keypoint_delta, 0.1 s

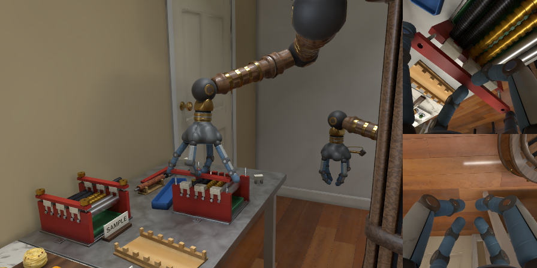R 586 584 1460, 0 100 0, -97 1 -26, 31, tips 0 -25 178, 26 0 179, 0 26 178, -26 0 179. L -15 396 1071, -7 98 -16, 46 18 87, 15, tips 0 17 162, 120 0 175, -1 -18 163, -128 0 172. Base. Camera 1309, -1 23 97, 100 3 0

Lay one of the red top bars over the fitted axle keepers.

R500500500500500500500500500t500500500i500500500m500500500r500500500 L498502500494498488508503514t500494495i495500502m501512492r499500499
